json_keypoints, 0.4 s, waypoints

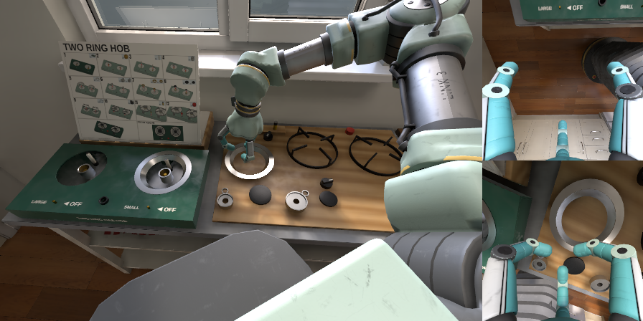R 481 -215 111, 7 9 -99, -59 -80 -11, 37, tips 0 -26 132, 23 13 132, -23 13 132. L 419 370 286, 0 0 -100, 0 -100 0, 142, tips 0 82 147, 71 -41 147, -71 -41 147. Base. Head -25 49. Camera 96 -33 558, 59 -28 -75, -43 -90 0
{"right": {"points": [473.4, -225.6, 230.3, 497.9, -192.7, 114.1, 464.5, -238.0, 108.0], "thumb": [0.0, -26.3, 132.4], "index": [22.7, 13.3, 132.4], "middle": [-22.7, 13.2, 132.0]}, "left": {"points": [419.1, 370.0, 405.8, 418.9, 288.8, 285.9, 418.9, 450.9, 285.7], "thumb": [0.0, 82.0, 146.6], "index": [71.1, -41.0, 146.5], "middle": [-71.1, -41.0, 146.5]}, "base": [0.0, 0.0, 0.000], "head": [-0.443, 0.849]}

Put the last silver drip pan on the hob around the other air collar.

{"right": {"points": [459.0, -327.5, 188.0, 483.0, -294.7, 71.4, 449.4, -341.4, 65.7], "thumb": [0.0, -26.4, 132.5], "index": [23.1, 13.5, 132.1], "middle": [-23.0, 13.7, 132.1]}, "left": {"points": [418.9, 369.2, 406.2, 418.7, 288.0, 286.3, 418.6, 450.1, 286.1]}, "base": [-0.1, -0.1, 0.000]}
